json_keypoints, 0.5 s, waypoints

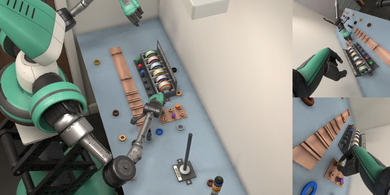R 496 -157 32, 48 -8 -87, 17 99 0, 1, tips 14 35 124, 16 57 124, 7 44 67, -9 40 59, -21 40 53. L 540 183 285, 40 -7 -91, 17 98 0, 16, tips 15 -25 124, 15 -68 126, 6 -44 74, -10 -40 66, -21 -39 60. Base. Camera -47 -1054 1540, 27 53 -80, 89 -46 0
{"right": {"points": [439.0, -148.1, 137.0, 494.8, -167.5, 32.0, 498.2, -147.1, 32.1], "thumb": [13.8, 35.1, 123.7], "index": [16.0, 57.2, 124.3], "middle": [6.7, 44.3, 66.6], "ring": [-9.4, 39.7, 58.6], "little": [-20.9, 39.7, 53.1]}, "left": {"points": [492.8, 192.2, 395.0, 543.6, 200.8, 285.2, 537.4, 165.7, 285.3], "thumb": [15.3, -25.3, 124.3], "index": [15.0, -68.3, 125.7], "middle": [6.2, -43.7, 73.9], "ring": [-9.8, -40.2, 65.6], "little": [-21.0, -38.7, 59.8]}, "base": [0.0, 0.0, 0.000]}

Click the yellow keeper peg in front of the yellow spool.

{"right": {"points": [443.2, -95.1, 176.4, 500.3, -113.6, 72.0, 503.5, -93.9, 72.2], "thumb": [19.4, 61.0, 112.7], "index": [20.8, 33.9, 112.8], "middle": [6.7, 45.4, 62.3], "ring": [-10.3, 41.4, 56.4], "little": [-20.8, 40.3, 51.7]}, "left": {"points": [492.1, 194.2, 394.9, 542.8, 200.6, 284.9, 536.7, 166.4, 285.6], "thumb": [15.5, -25.6, 124.2], "index": [14.8, -68.1, 125.6], "middle": [6.1, -43.3, 73.7], "ring": [-9.9, -40.2, 65.4], "little": [-20.6, -38.6, 59.8]}, "base": [0.1, 0.3, 0.000]}
